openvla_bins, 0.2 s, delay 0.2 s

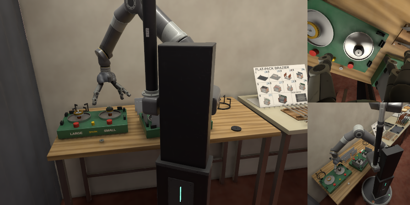R -279 -22 1412, 3 93 35, 88 -19 44, 152, tips 0 -90 177, 30 124 157, 0 87 178, -30 125 157. Base. Camera 656, -3 -93 -36

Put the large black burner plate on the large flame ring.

153 121 123 128 128 128 201 128 132 128 128 128 128 128 121 128 128 128 128 128 128 128
